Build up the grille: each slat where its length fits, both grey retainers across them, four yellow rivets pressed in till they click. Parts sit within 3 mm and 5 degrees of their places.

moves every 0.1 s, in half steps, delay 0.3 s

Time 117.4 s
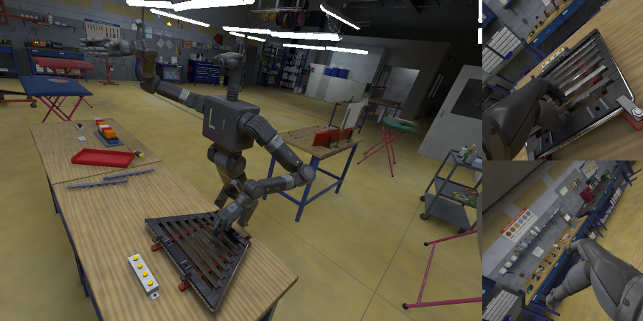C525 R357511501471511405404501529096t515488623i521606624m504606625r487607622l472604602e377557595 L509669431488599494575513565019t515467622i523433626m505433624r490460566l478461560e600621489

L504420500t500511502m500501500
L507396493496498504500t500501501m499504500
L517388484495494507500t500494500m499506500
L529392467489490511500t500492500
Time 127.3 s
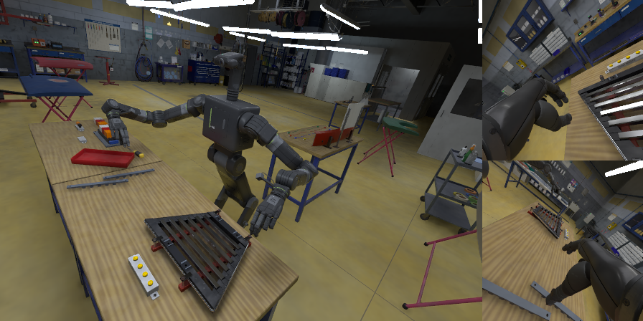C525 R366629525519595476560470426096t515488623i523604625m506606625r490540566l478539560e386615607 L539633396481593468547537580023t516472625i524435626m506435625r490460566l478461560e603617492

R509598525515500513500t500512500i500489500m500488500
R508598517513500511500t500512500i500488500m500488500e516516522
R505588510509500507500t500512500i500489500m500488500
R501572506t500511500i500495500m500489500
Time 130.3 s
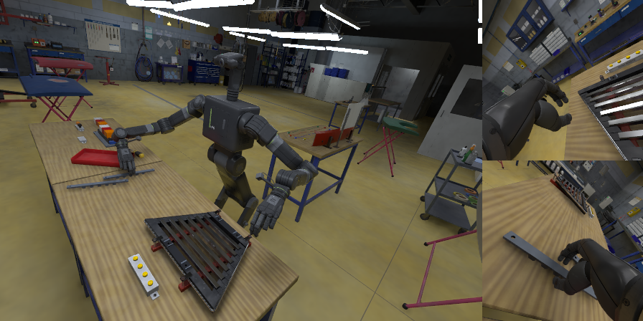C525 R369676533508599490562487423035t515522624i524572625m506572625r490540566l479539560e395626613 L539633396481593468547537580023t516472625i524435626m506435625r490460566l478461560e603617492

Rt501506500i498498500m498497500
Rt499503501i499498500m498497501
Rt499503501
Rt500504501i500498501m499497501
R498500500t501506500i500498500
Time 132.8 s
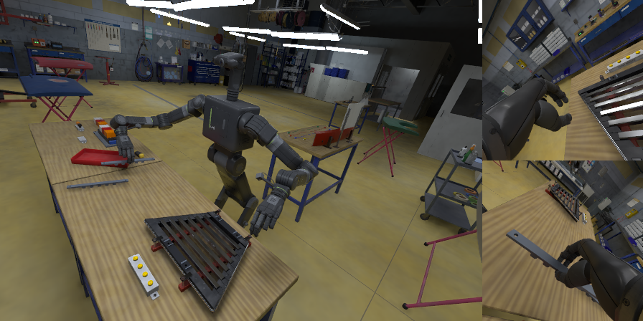C525 R369654533508599490562487423017t515536625i523568627m503567626r490540566l479539560e391619615 L539633396481593468547537580023t516472625i524435626m506435625r490460566l478461560e603617492

hold
B500501501
B500505510
B501512525
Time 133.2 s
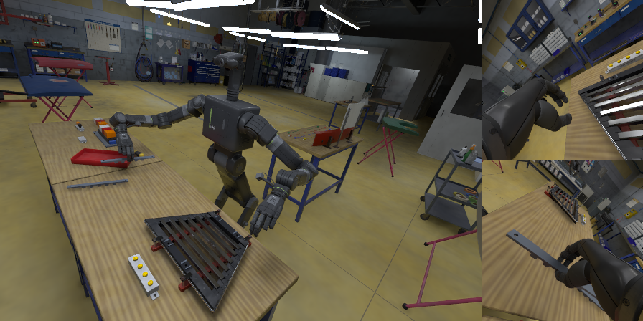C525 R368653533508599490562487423017t515536625i523568627m503567626r490540566l479539560e391619615 L539633396481593468547537580023t516472625i524435626m506435625r490460566l478461560e603617492

B501520543
B501527556
B501532564
B501532565
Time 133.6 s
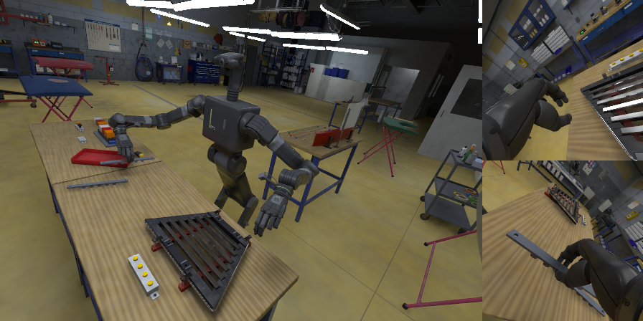C525 R370653528508599490565487425017t515536625i523568627m503567626r490540566l479539560e390619610 L545633397482593467544537581023t516472625i524435626m506435625r490460566l478461560e607617494

R502498500 B501529560
B501524550
B501517536
B500508518
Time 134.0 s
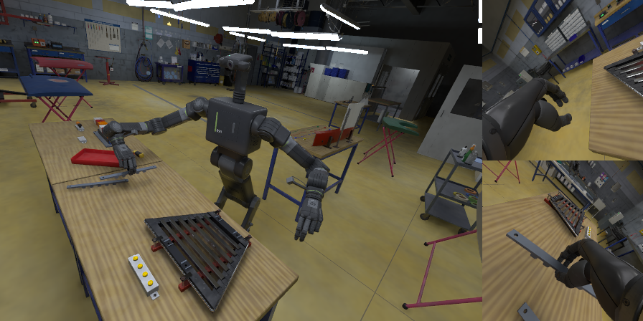C525 R387653495510599492577487438017t515536625i523568627m503567626r490540566l479539560e391619581 L583634398488593465529537588023t516472625i524435626m506435625r490460566l478461560e625617506

hold
hold
hold
hold
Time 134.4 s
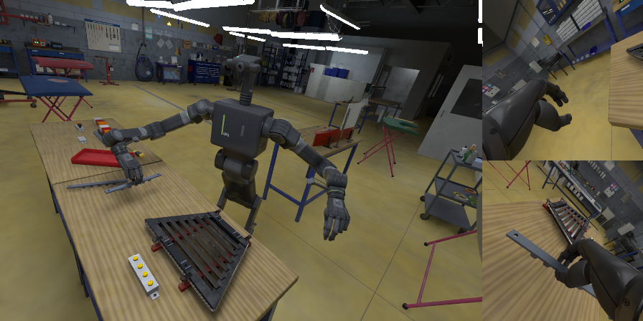C525 R400653478510599493584488447017t515536625i523568627m503567626r490540566l479539560e394619563 L605634403492593464519537591023t516472625i524435626m506435625r490460566l478461560e635617515

hold
hold
hold
hold
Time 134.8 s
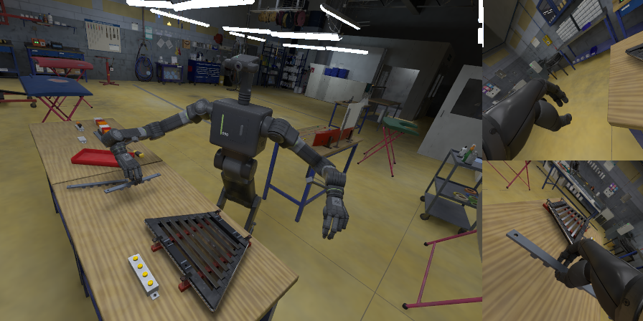C525 R399653478511599493584487447017t515536625i523568627m503567626r490540566l479539560e394619563 L604633403492593463519537591023t516472625i524435626m506435625r490460566l478461560e635617515

R513500491498500496500
R530500481495502492500
R555500466493502489500
R574500456490502485500
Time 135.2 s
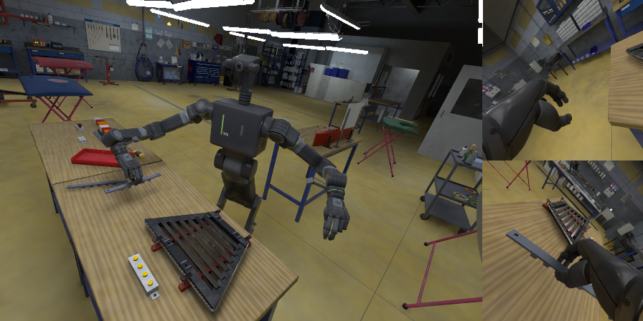C525 R399653478511599493584487447017t515536625i523568627m503567626r490540566l479539560e394619563 L605633403492593463519537591023t516472625i524435626m506435625r490460566l478461560e635617515

R591500447490502483500
R599500440488504483500
R602500438491504487500
R604502437491504489500
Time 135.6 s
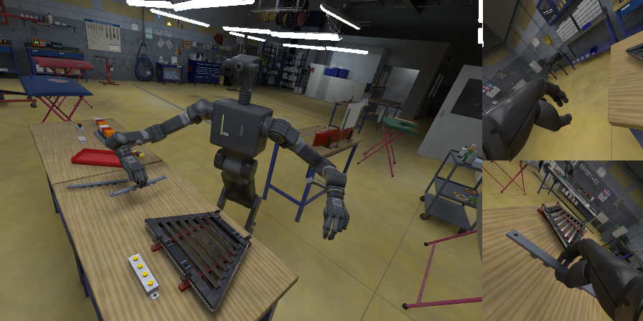C525 R412653471519597488582478447017t515536625i523568627m503567626r490540566l479539560e398625559 L605633403492593463519537591023t516472625i524435626m506435625r490460566l478461560e635617515

R606502437493504493500
R606502435496504496500
R606500435500504500500
R606502435502504504500
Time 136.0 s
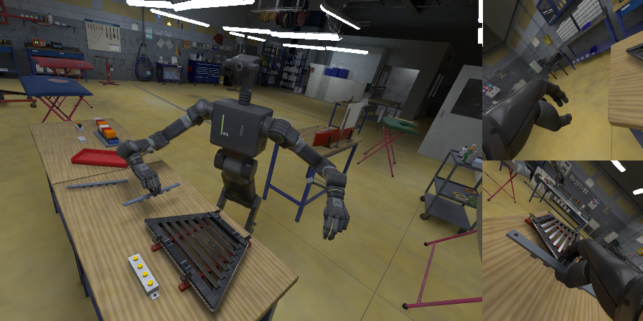C525 R432653458527595481578467447017t515536625i523568627m503567626r490540566l479539560e406632551 L605633403492593463519537591023t516472625i524435626m506435625r490460566l478461560e635617515

R606504435505504510500
R606506437509504513500
R604506437512506515500
R601508440512504515500
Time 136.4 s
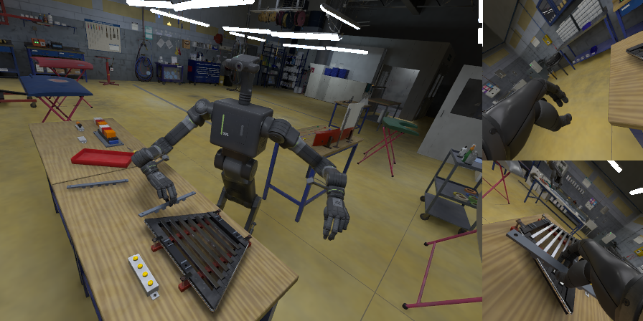C525 R451654447526595481577468445017t515536625i523568627m503567626r490540566l479539560e412635541 L605634403492593463519537591023t516472625i524435626m506435625r490460566l478461560e635617515

R587512447510504515500
R570516457507502513500
R544524474505502510500
R521526488
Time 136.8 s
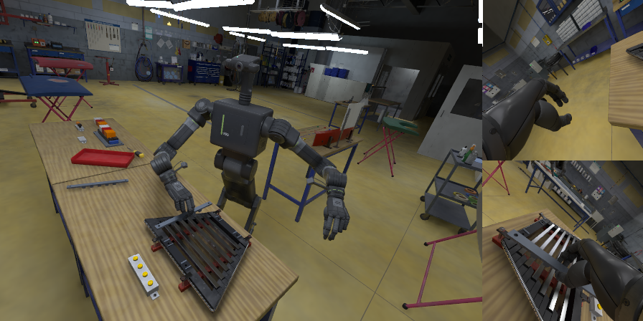C525 R472656434516598488578480440017t515536625i523568627m503567626r490540566l479539560e422634523 L605634403492593464519537591023t516472625i524435626m506435625r490460566l478461560e635617515

R504518498
R498506502500500500500
R498500502
hold
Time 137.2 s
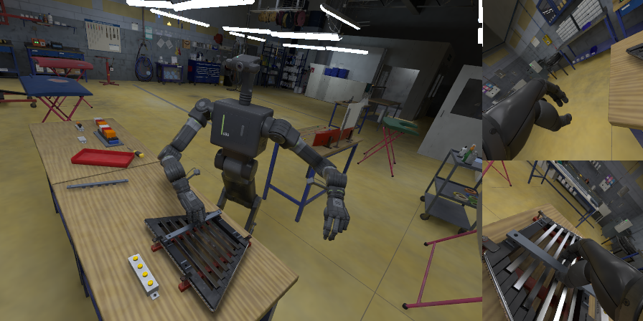C525 R482660428509599492578488439017t515536625i523568627m503567626r490540566l479539560e430633515 L605634403492593464519537591023t516472625i524435626m506435625r490460566l478461560e635617515

hold
R498500500502504498500
R498504500502508498500
R496510500504508496500
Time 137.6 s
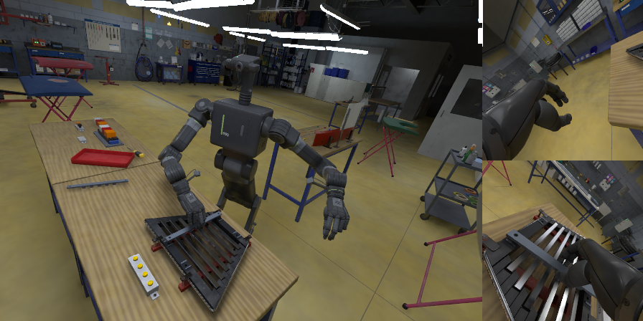C525 R482661428509599492578488439017t515536625i523568627m503567626r490540566l479539560e430633515 L605633403492593463519537591023t516472625i524435626m506435625r490460566l478461560e635617515

R498512502502506498500
R498512500502504498500
R498514500
R498514500
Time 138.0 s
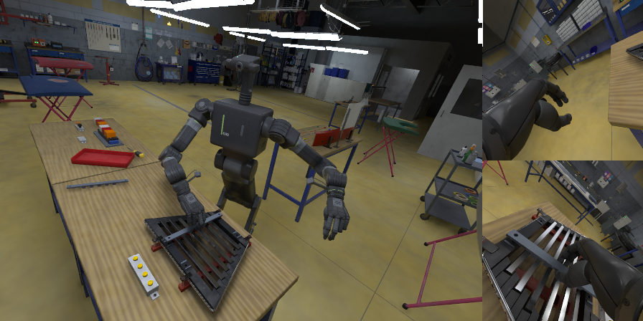C525 R482663428510599493576488436017t515536625i523568627m503567626r490540566l479539560e430634516 L605634403492593464519537591023t516472625i524435626m506435625r490460566l478461560e635617515

R498512502
R498506502
hold
hold
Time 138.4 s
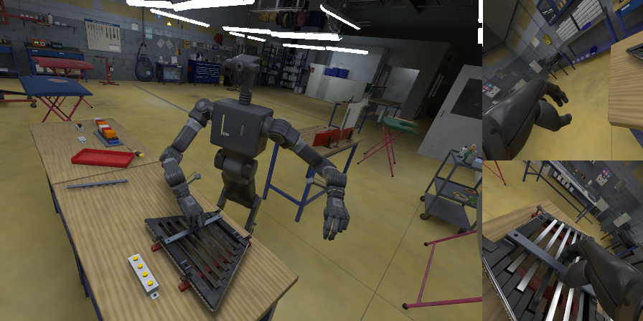C525 R482666428511599494574488434017t515536625i523568627m503567626r490540566l479539560e431635516 L605634403492593464519537591023t516472625i524435626m506435625r490460566l478461560e635617515

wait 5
Rt499503500i500498500m500498500
Rt500501500i500499500m500499500
Rt500499500i500501500m500501500
Rt500499500i500502500m500502500
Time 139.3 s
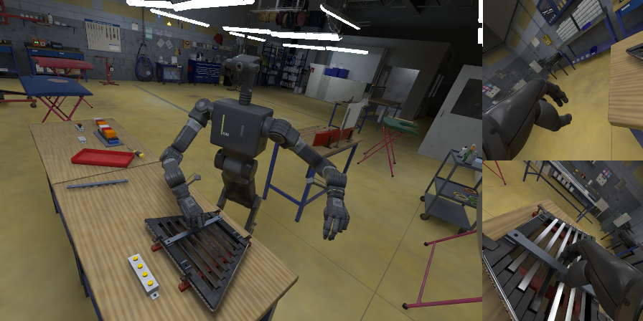C525 R482667428511599494574488434017t515536625i523568627m503567626r490540566l479539560e431635517 L605634403492593463519537591023t516472625i524435626m506435625r490460566l478461560e635617515

Rt500498500i500503500m500503500
Rt500498500i500503500m500503500
Rt500492499i500502499m501503499
Ri500499499m502500499
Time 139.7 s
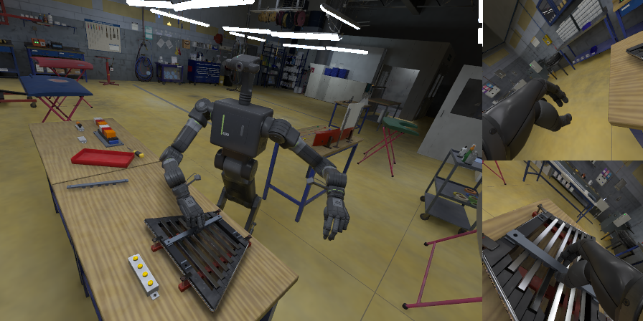C525 R482666428511599494574488434020t515534625i523570627m503568627r490540566l479539560e431635517 L605634403492593463519537591023t516472625i524435626m506435625r490460566l478461560e635617515

Ri501497499m502498499
Rm502497499
R498490502
R498474502i500499500
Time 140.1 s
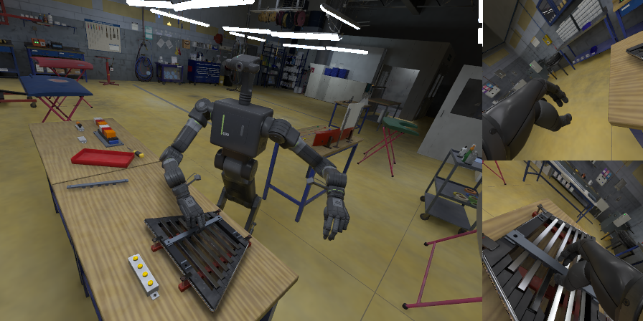C525 R482666428511599494574488434029t515528624i523572626m504571626r490540566l479539560e431635517 L605634403492593463519537591023t516472625i524435626m506435625r490460566l478461560e635617515

R487454507498502498500
R467438515498502496500
R439438530495504494500
R410456545493506491500
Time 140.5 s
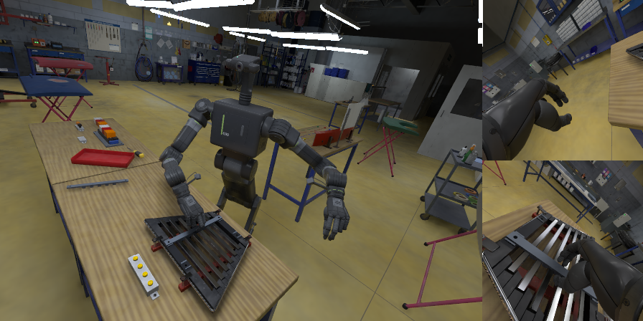C525 R482664428511599494574488434028t515526624i524569626m506568625r490540566l479539560e431635516 L605634403492593464519537591023t516472625i524435626m506435625r490460566l478461560e635617515

R391478557491508489500
R385492560489506489500
R387496559489506491500
R387500557491506491500
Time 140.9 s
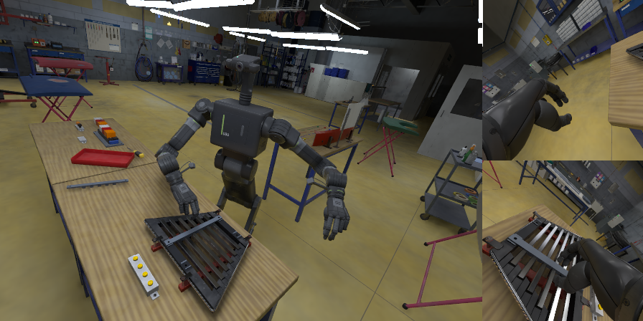C525 R472654433514598490572483433028t515526624i524569626m506568625r490540566l479539560e422634522 L605634403492593464519537591023t516472625i524435626m506435625r490460566l478461560e635617515

R387500557493508491500
R387502557493508493500
R387500557493508495500
R387500555496506496500
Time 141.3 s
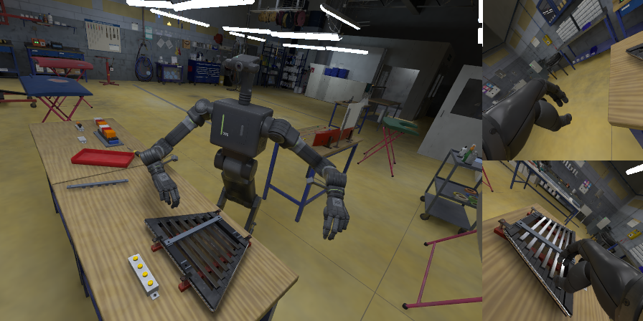C525 R450653445520596482567473431028t515526624i524569626m506568625r490540566l479539560e411634541 L605633403492593463519537591023t516472625i524435626m506435625r490460566l478461560e635617515

R387500555498506498500
R387502555498508498500
R387502555500508500500
R387500557502508500500
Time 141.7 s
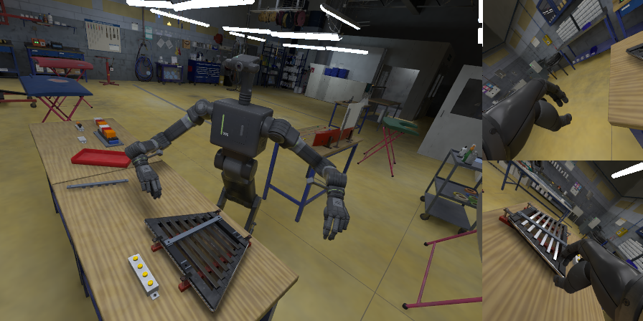C525 R425652458523594476562467429028t515526624i524569626m506568625r490540566l479539560e403630561 L605633403492593463519537591023t516472625i524435626m506435625r490460566l478461560e635617515

R389500555502506502500
R389500555504506504500
R389500553507506505500
R389498553509508507500l500500499
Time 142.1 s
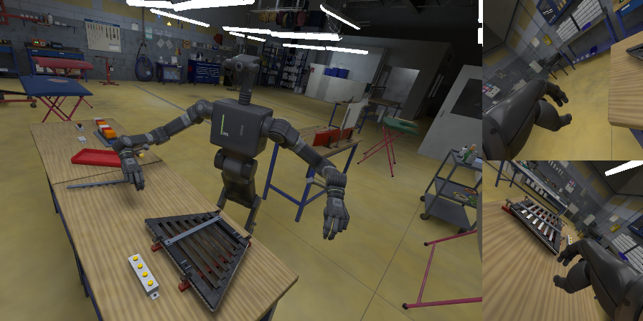C525 R406653468522594474558466426028t515526624i524569626m506568625r490540566l479539560e400627568 L605633403492593463519537591023t516472625i524435626m506435625r490460566l478461560e635617515

R391500553509508507500
R391500553509508507500
R389502553511508509500
R389504553513506509500
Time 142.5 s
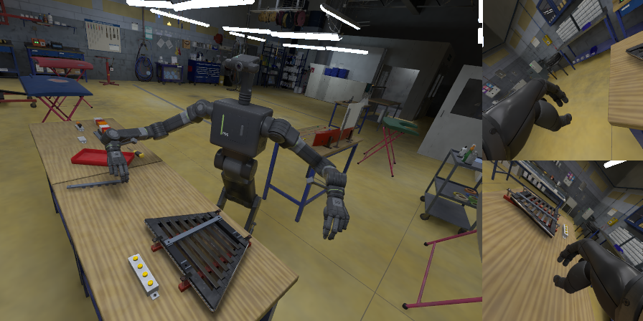C525 R384653479518595476556470423028t515526624i524569626m506568625r490540566l479539560e396621573 L605633403492593463519537591023t516472625i524435626m506435625r490460566l478461560e635617515

R395514551513506509500
R402524546513506509500
R419538538511506509500
R442548528509504505500
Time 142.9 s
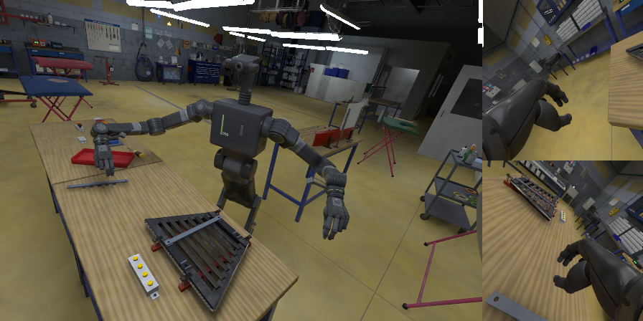C525 R362653490512598482553478418028t515526624i524569626m506568625r490540566l478539559e392615571 L604633403492593463519537591023t516472625i524435626m506435625r490460566l478461560e635617515

R467550515504502504500
R486542505
R496526500
R500512498502500502500
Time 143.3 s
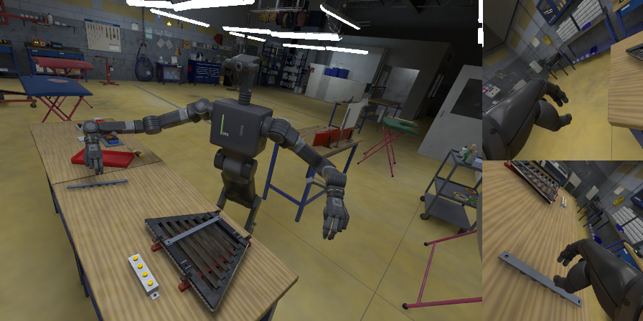C525 R345660499507599488551486415028t515526624i524569626m506568625r490540566l478539559e390611563 L604633403492593463519537591023t516472625i524435626m506435625r490460566l478461560e635617515

R500502498
hold
hold
hold
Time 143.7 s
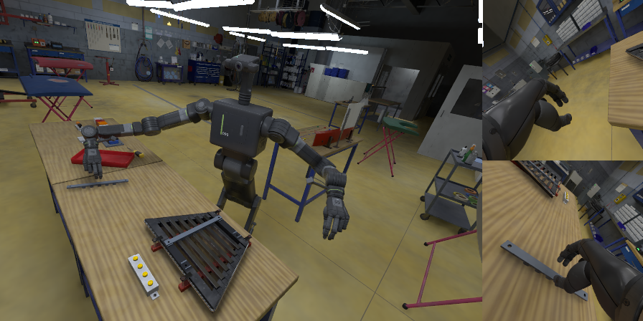C525 R343666500507599489551487415028t515526624i524569626m506568625r490540566l478539559e390611560 L604633403492593463519537591023t516472625i524435626m506435625r490460566l478461560e635617515

hold
hold
R502498498
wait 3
R500514500t500498500i500501500m500502500
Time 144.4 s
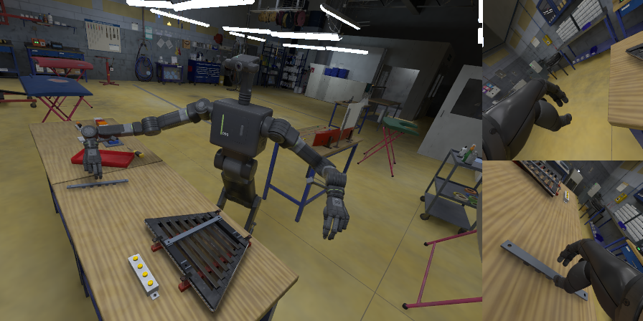C525 R343666499506599490551488415028t515526624i524569626m506568625r490540566l478539559e390612560 L604633403492593463519537591023t516472625i524435626m506435625r490460566l478461560e635617515

R500528500500502500500
R502540498
R502544498
R502538498
R500526500
